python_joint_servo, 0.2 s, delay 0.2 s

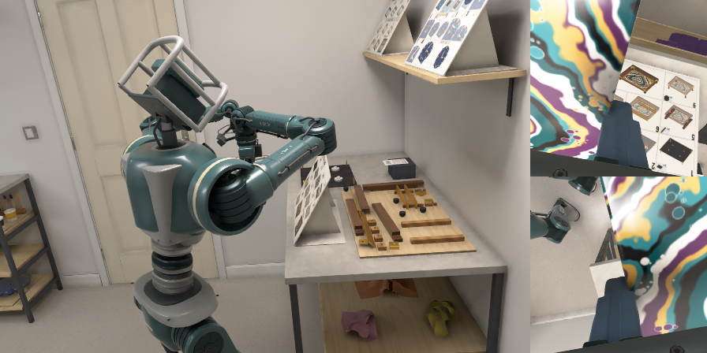R joints 103 2 -82 99 -76 95 -39, 324 80 316, 0 0 -100, 66 75 0, 0. L joints 108 64 -95 104 -80 78 0, 491 274 315, 27 -22 -94, 65 76 1, 0. Torso joints 463. Base. Camera -416 -987 770, 57 76 -33, 77 -62 -11
right.servo_j([1.797, 0.030, -1.440, 1.735, -1.324, 1.664, -0.689])
right.gripper.move(0.000)
left.servo_j([1.877, 1.115, -1.659, 1.817, -1.399, 1.364, -0.005])
left.gripper.move(0.000)
torso.move(0.463)
base.move(0.000, 0.000, 0.000)

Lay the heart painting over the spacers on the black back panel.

right.servo_j([1.798, 0.031, -1.438, 1.739, -1.324, 1.664, -0.687])
right.gripper.move(0.001)
left.servo_j([1.878, 1.116, -1.658, 1.821, -1.398, 1.365, -0.002])
base.move(0.003, 0.007, 0.002)
